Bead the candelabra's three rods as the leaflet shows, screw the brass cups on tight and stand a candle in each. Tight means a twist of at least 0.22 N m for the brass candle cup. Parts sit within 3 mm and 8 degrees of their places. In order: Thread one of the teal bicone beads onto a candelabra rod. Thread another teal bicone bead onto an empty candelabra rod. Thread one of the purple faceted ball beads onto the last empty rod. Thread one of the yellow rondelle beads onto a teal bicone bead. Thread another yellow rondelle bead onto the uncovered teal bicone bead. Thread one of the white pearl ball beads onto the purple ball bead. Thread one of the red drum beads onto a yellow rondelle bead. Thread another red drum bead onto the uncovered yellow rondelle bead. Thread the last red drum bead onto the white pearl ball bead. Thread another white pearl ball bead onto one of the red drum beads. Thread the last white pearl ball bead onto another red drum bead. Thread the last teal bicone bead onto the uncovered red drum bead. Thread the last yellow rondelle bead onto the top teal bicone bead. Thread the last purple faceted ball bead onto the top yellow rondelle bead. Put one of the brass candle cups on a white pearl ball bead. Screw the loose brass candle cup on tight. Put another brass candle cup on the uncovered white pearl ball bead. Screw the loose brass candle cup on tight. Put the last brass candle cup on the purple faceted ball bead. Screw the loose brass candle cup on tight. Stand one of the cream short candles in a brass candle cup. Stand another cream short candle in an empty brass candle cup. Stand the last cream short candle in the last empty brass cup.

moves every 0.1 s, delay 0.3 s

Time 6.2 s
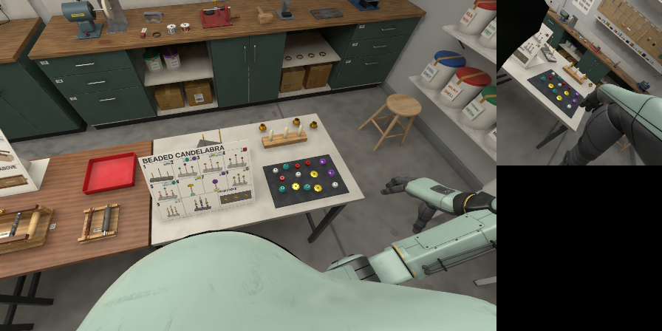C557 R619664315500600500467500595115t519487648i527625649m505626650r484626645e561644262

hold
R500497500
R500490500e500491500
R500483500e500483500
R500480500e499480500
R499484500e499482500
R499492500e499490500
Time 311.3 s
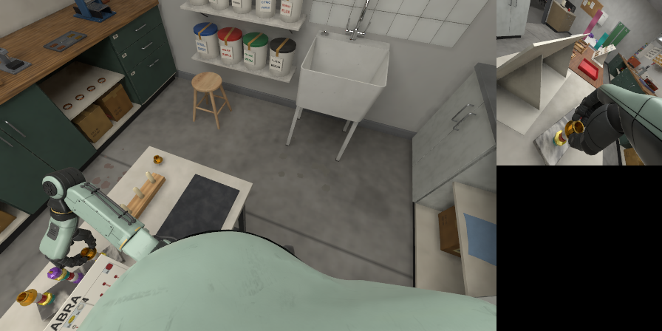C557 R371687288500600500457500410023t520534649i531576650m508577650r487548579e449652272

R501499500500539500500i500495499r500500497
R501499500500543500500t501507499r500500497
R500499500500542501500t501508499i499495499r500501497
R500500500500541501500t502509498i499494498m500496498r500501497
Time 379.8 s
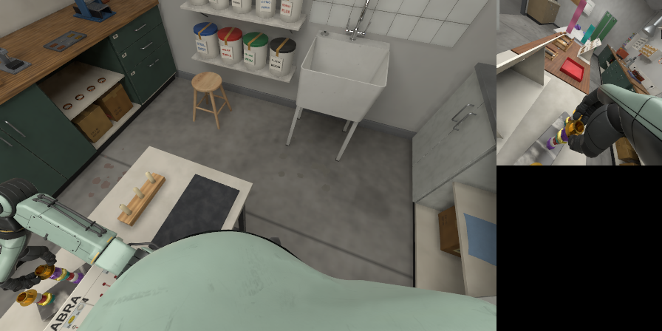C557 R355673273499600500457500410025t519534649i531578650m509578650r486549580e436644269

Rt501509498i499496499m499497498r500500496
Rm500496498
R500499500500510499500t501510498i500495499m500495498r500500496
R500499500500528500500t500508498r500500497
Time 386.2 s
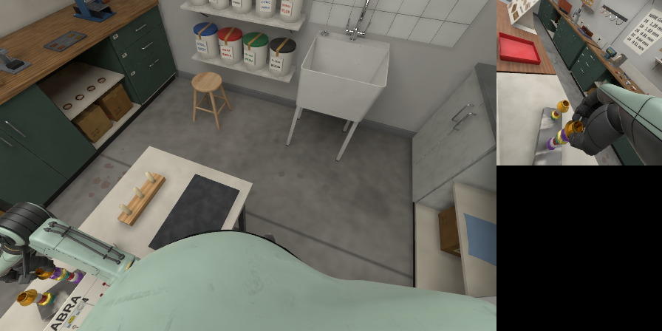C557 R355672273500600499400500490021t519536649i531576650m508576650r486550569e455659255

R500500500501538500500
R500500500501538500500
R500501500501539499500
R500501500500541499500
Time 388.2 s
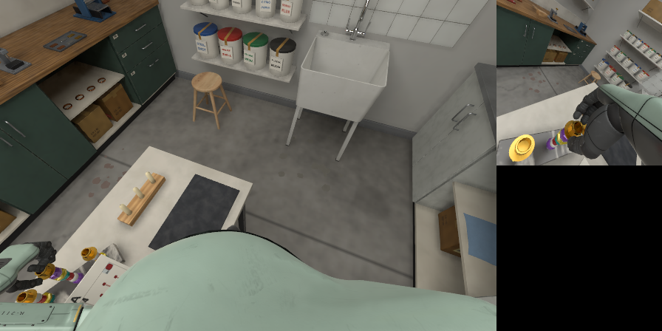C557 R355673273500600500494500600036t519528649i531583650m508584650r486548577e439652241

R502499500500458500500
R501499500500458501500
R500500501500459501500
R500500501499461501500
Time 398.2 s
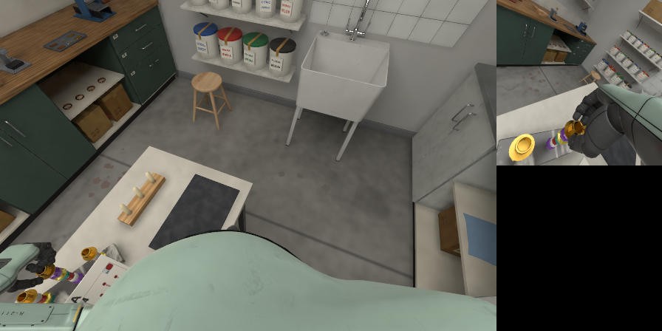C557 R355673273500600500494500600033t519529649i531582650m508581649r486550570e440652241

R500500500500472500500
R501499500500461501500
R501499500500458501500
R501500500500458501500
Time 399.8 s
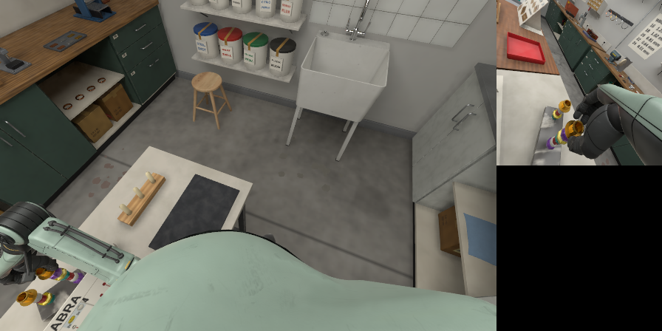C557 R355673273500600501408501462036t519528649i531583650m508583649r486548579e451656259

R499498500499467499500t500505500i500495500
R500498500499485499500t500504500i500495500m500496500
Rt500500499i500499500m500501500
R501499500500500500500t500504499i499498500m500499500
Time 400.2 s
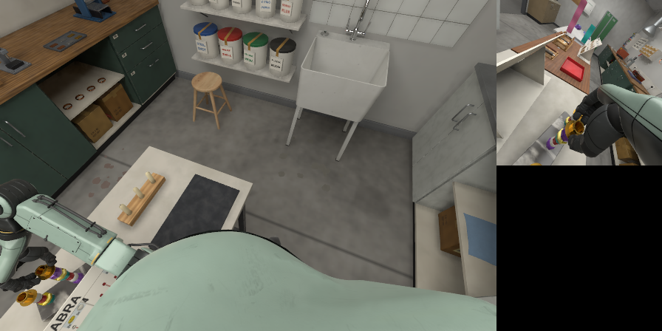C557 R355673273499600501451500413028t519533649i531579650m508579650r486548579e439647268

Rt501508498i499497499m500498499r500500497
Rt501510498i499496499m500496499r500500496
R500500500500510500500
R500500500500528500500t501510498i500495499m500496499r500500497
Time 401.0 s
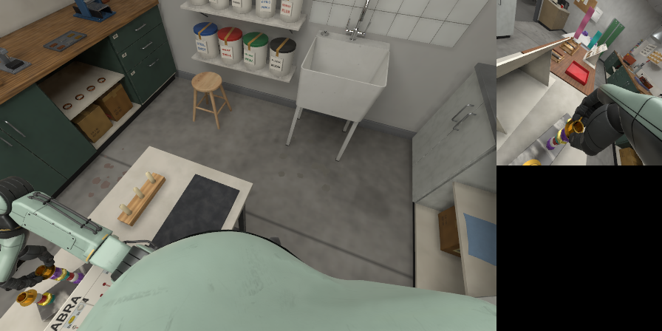C557 R355673273500600500446500416021t520535648i531576650m508576649r487548575e440647267

R500500500501540500500m500496498r500501497
R500500500501539500500
R500500500501539501500r500501498
R500500500501538501500
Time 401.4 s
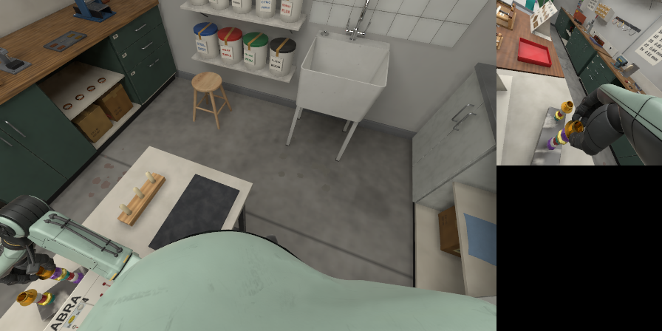C557 R355673273501600499405500467021t519535649i531575650m508576650r486549571e452657259

R500500500500538500500r500502499
R500500500500538499500
R500500500501538499500
R500500500501540500500
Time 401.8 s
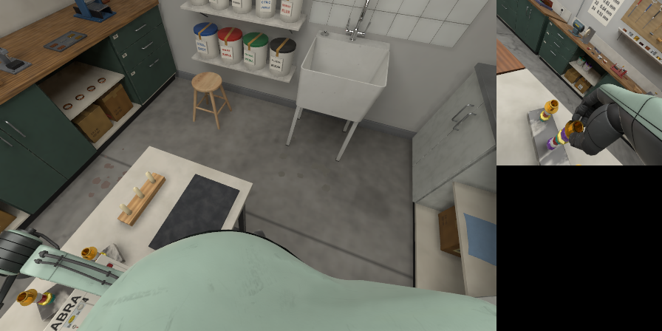C557 R355673273500600500406500534021t519536649i531575650m508576649r486550569e456661250

R500500500501541500500
R500500500500542499500
R500501501500542499500
R500500501501533499500t501505499i499497500m500498500
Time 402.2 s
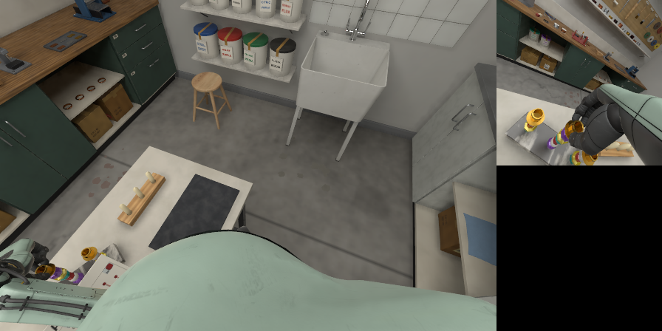C557 R355673273499600499436500577021t519536649i531575650m508576649r486552568e452659245

R500500501500516499500t500501500i500501500m500500501
Rt500499500m500501500
R501500501500500500500i500501500
Rt501500500i500501500m500501500
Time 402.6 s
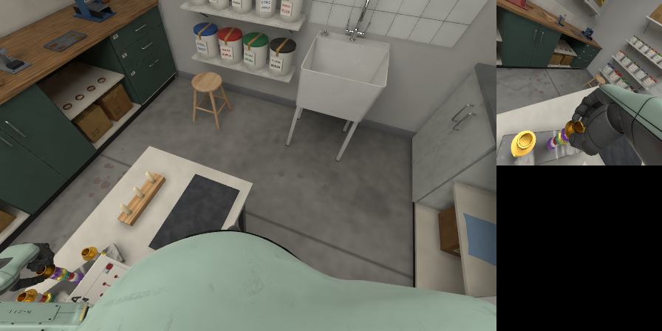C556 R355673273500600500491500600021t519535649i531575650m508576649r486552568e441652242

Rt500500499i500502500m500502500
Rt500496500i500505500m500505500r500500501
Rt500494500i500506500m500506500r500498505
Rt500496500r500497508
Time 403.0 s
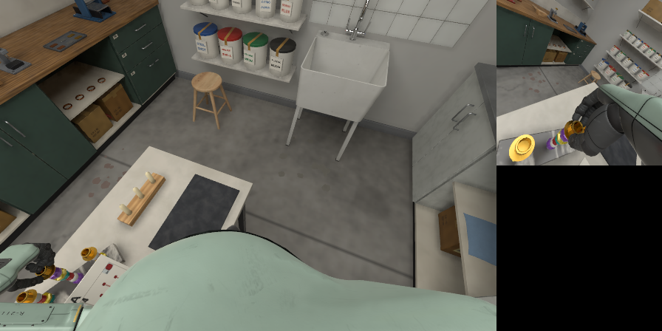C557 R355673273500600500494500600025t519533649i531577650m508577649r486552568e439652241

R500500500r500497508
Rr500499506
R500500500500490500500
R500500500500472500500r500500502
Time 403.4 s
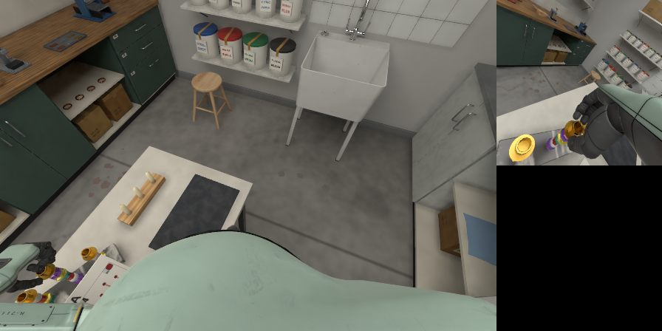C557 R355673273500600500494500600036t519528649i531583650m508583650r487550573e440652241

R501500500500460500500
R502499500500458501500
R501499500500458501500
R500500501500459501500
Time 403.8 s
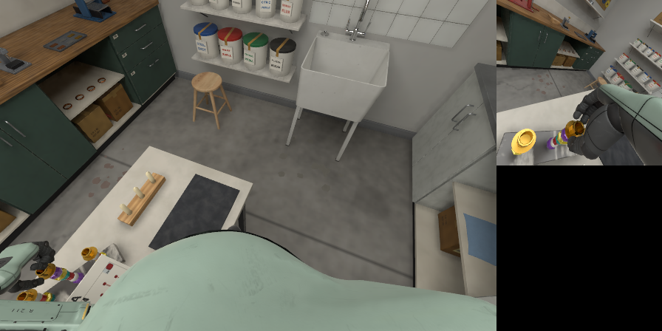C557 R355673273500600500474500597036t519528648i531583650m508583650r487548579e444655242

R499500501499461501500
R500500500499462500500
R501499500499462501500
R500499501499462501500
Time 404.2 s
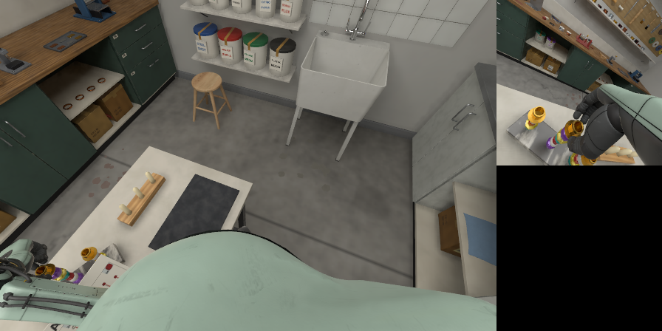C557 R355673273500600501421500561036t519528648i531583650m508583650r487548579e454660247

R500500501499461500500
R500500501499460500500
R500500501499460500500
R500499501499459500500
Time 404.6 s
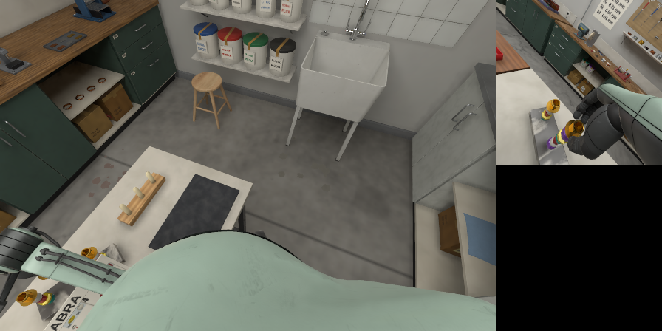C557 R355673273500600501400500507036t519528648i531583650m508583650r487548579e456660253

R500499500499457500500t500501500m500499500
R500499500499457500500t500504500i500496500m500496500
R499499500499456500500t500508500i500493500m500493500
R499499501499466500500t500510500i499496500m500495500
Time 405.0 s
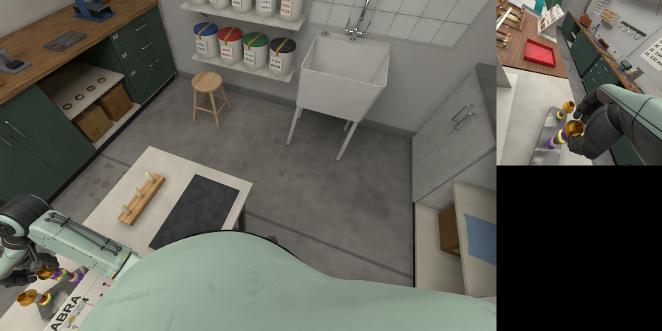C557 R355673273500600501415500447036t519528648i531583650m508583650r487548579e448655262

Rt500504500i499495500m500495500
R501499500500497499500t500499500i499500500m499500500
R501499499t500503499i500498500m500499500r500500499
Rt501508498i500497499m500497499r500500497
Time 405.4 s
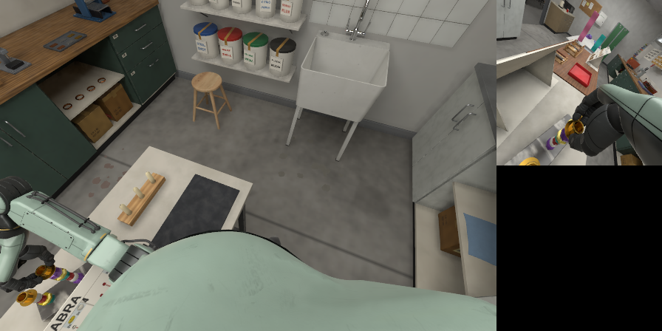C557 R355673273499600500461500408024t519534649i531578650m508577650r487548579e436644269

Rt501510497i500496498m500496498r500500496
R500500500500510500500i500496499r500500496
R500499500500528500500t500510497i499495499m500495498r500500497
R501499500500540500500t500509498m500496499r500500497
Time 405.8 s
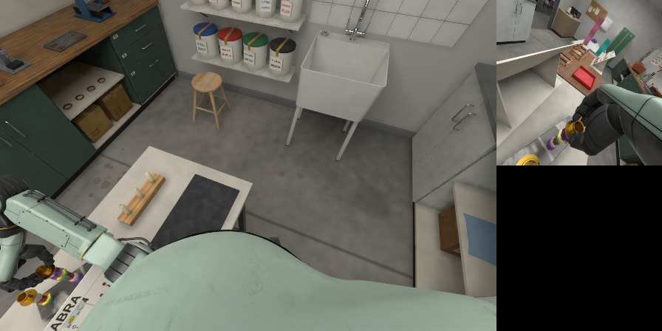C557 R355673273500600500464500407023t520535649i531576650m508577650r487548578e435643269

R501499499500543501500r500501497
R500499500500543501500t502509498r500501497
R500500500500541500500r500501497
R500500500501540500500
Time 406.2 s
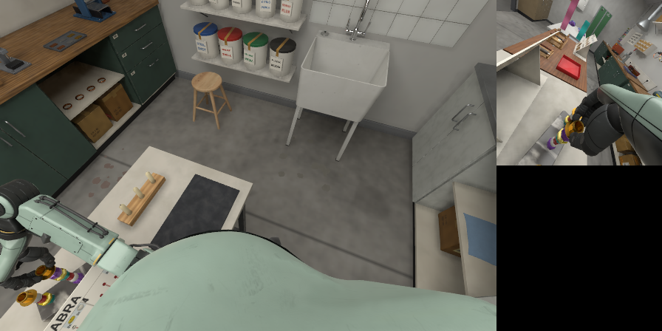C557 R355673273501600500432500426021t519536648i531576650m508576649r487548573e443650266

R500500500501540500500r500501498
R500500500500539500500
R500500500500538500500r500501498
R500500500501538500500
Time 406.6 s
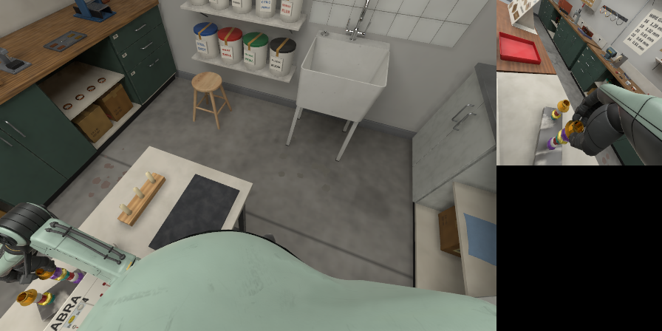C557 R355673273500600500401500490021t520536648i531576650m508576649r487550570e455659255

R500500500501538500500
R500500500501538499500
R500500500500539499500
R500500500500541499500
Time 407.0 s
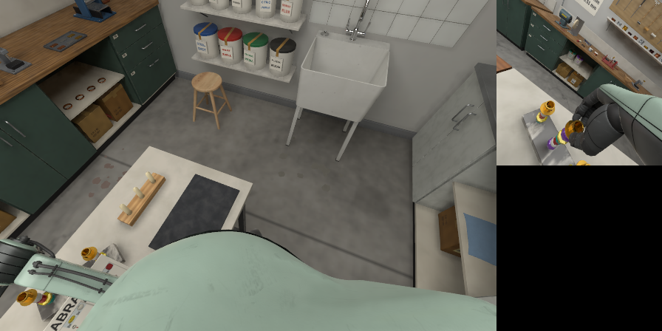C557 R355673273500600499409500541021t520535648i531576650m508576649r486551568e457661249

R500500500500542499500
R500500501501543499500
R500500501501533499500t500505499i500498499m500498499
R500500501500515499500t500501500i500501500m500501500
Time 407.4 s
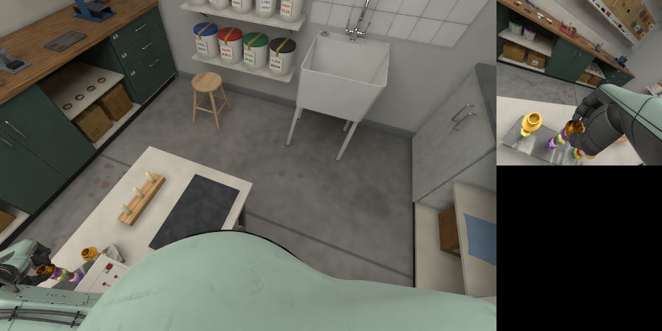C557 R355673273500600499449500586021t520535648i531576650m508576649r486551567e450658244

Rt501500500
R501500501500500500500t501499500i500501500m500501500
Ri500501500m500501500
Rt500500499i500502500m500502500
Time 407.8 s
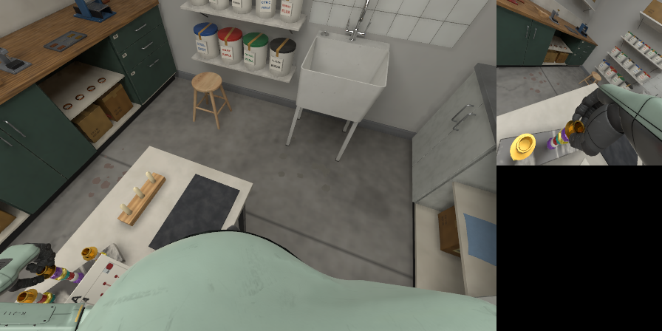C556 R355673273500600500494500600022t519535648i531576649m508576649r486551567e440652242

Rt500496499i500505500m500505500r500500501
Rt500494500i500505500m500506500r500498506
Rt500496500i500504500r500497507
Rr500498508
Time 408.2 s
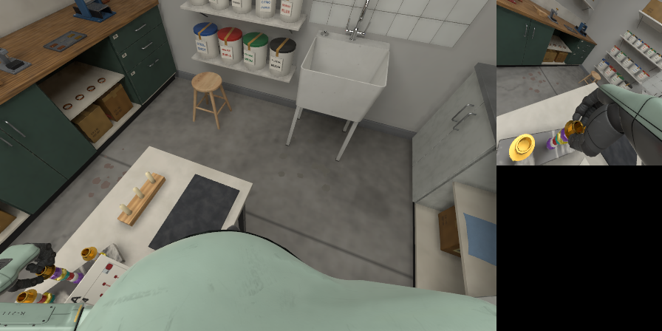C557 R355673273500600500494500600026t520533648i531578650m508577649r486551567e440652241

Rr500500506
R500499500500490500500r500500504
R500500500500472500500r500500503
R501500500500461500500
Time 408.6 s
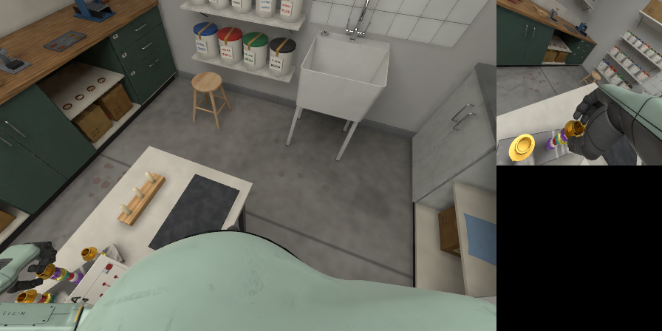C557 R355673273500600500494500600036t520528648i531583650m508583649r487548575e440652241

R502499500500458501500
R501499500500458501500
R500500501500460501500
R499500501499461501500
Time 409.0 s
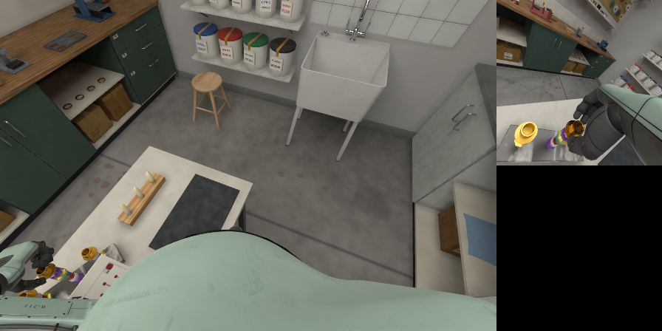C557 R355673273501600500459500591036t520528648i531583650m508583649r487548580e447656243

R500500500499461500500
R501499500499462500500
R501499501499462501500
R500499501499461501500
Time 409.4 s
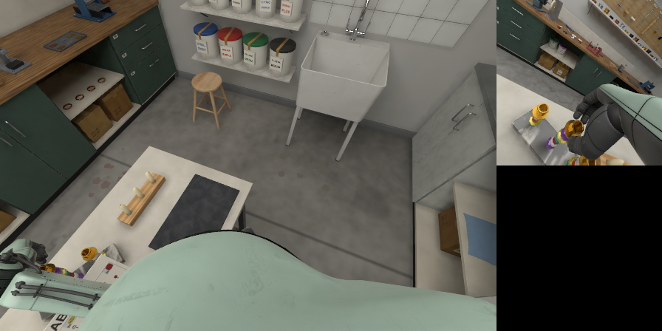C557 R355673273500600500413500549036t520528648i531583650m508583649r487548580e456660248

R499499501499460500500
R499500501499460500500
R500500501499459500500
R500499500499457500500
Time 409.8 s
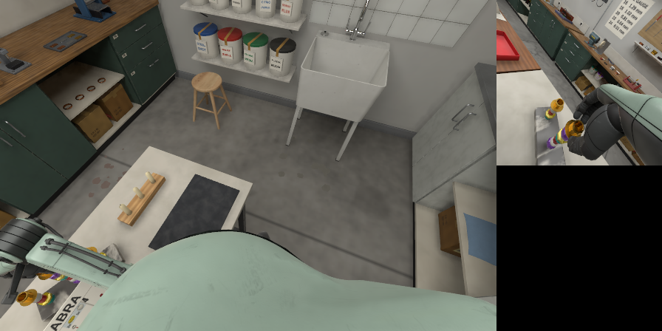C557 R355673273500600501400500492036t520528648i531583650m508583649r487548580e455659255

R500499500499457500500t500503500i500497500m500496500
R500499501499457500500t500507500i500493500m500493500
R500499501499466499500t500509500i500491500m500491500
R500499500500485499500t500508500i500496500m500496500
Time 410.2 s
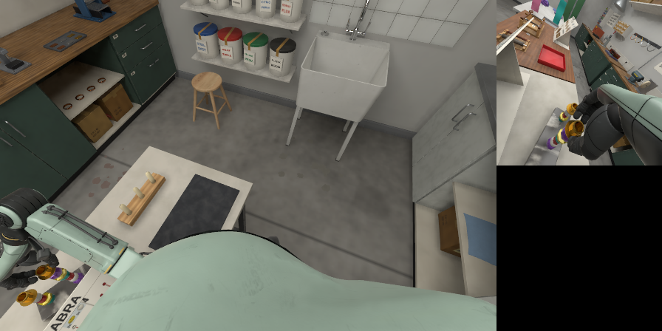C557 R355673273500600501425500434036t520528648i531583650m508583649r487548580e445652264

Rt500497500i500501500m500501500
R501499500500500500500t500501499i499499499m500499499r500500499
Rt500505499i499496499m500497499r500500497
Rt500505499i500497499r500500496
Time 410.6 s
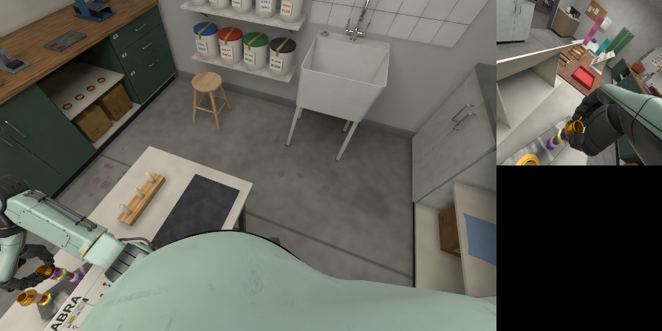C557 R355673273500600500464500407023t520535648i531576650m508576650r487548580e436644269

R500500500500510500500t500505499i500497499r500500496
R500500500500528500500i500497500m500496499r500500496
R501500500500540500500t500506499i499497500r500500497
R501500500500543500500t501507499i499496500r500501497
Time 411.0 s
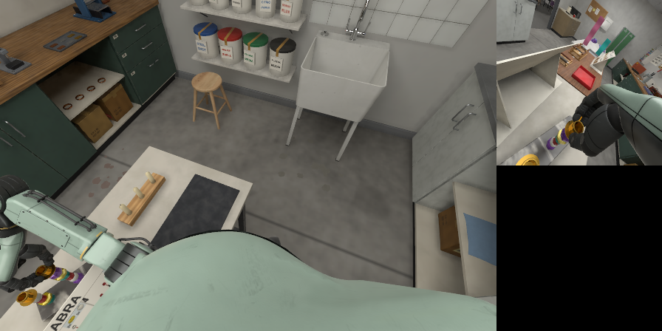C557 R355673273500600500464500407022t520535648i531576649m508576650r487548577e435644269

R500500500500543500500t502508498m500495498r500501497
R500501500500542500500i499495498r500501497
R500501500500541501500r500501497
R501500500501540501500
